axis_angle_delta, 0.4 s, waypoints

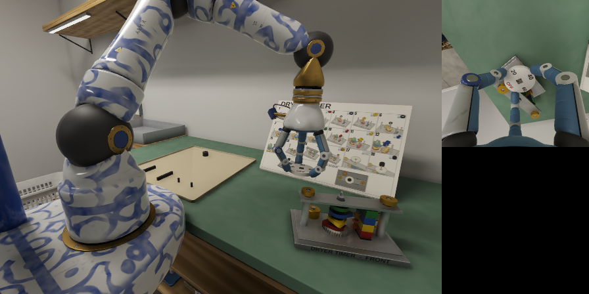R 381 -260 138, 1 1 -100, 66 -76 -1, 53, tips 0 -26 147, 33 18 146, -35 19 146. Base. Camera -96 -367 320, 79 55 -29, 57 -82 0

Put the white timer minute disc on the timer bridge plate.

position: -2.6 -8.0 1.1; rotation: -0.03 0.00 1.00 10.4; gripper: 3.7; thumb: 0.0 0.2 -0.1; index: -0.5 -0.2 -0.1; middle: 0.5 -0.2 -0.1
base: 0.0 0.0 0.0
